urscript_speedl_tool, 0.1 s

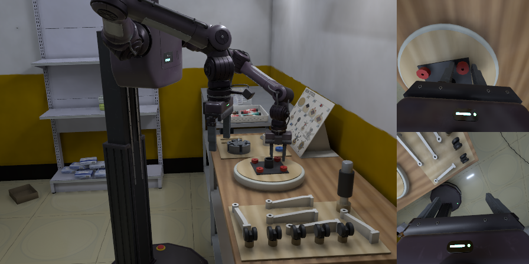R 52 356 1042, 0 100 0, -39 0 -92, 110. L 331 625 1564, -1 100 0, 98 0 -19, 40. Base. Camera 693, -1 30 95, 100 3 0

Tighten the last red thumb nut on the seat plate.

speedl(in_tool([0.000, 0.000, 0.000, 0.00, 0.00, 0.00]), a=5) # right
rq_move(0) # right
speedl(in_tool([0.003, 0.003, 0.003, 0.00, -0.01, -2.08]), a=5) # left
rq_move(161) # left
set_base([0.000, 0.000, 0.00])
